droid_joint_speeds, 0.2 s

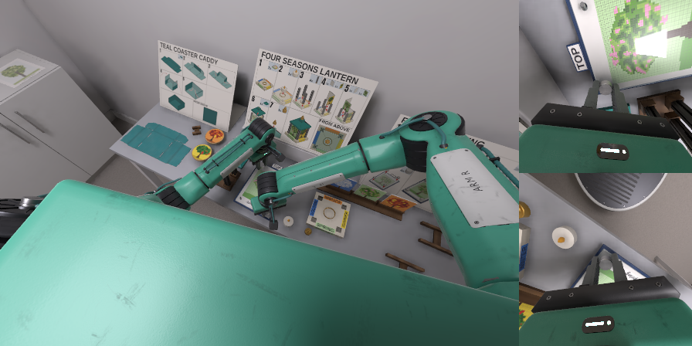R joints 76 1 -126 99 -113 59 -104, 374 57 38, 0 0 -100, -54 84 0, 24. L joints 25 13 -35 85 25 -99 85, 569 132 39, 0 0 -100, -79 62 0, 24. Torso joints 778. Base. Camera 120 19 771, 48 13 -87, 26 -97 0

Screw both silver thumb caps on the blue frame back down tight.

[-0.26, 0.16, 0.29, 0.00, -0.22, 0.30, 1.94, 1.00, 0.21, 0.26, -0.45, 0.01, 0.41, 0.16, -1.69, 1.00, 0.000, 0.000, 0.000, 0.00]
